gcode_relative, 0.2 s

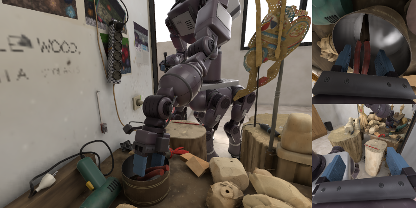R 297 -114 275, 16 99 -7, 98 -15 10, 94. L 754 604 51, 33 24 -91, -86 -32 -39, 56. Camera 868 974 342, -36 -89 -26, -92 39 -6

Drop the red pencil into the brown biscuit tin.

G4 P0
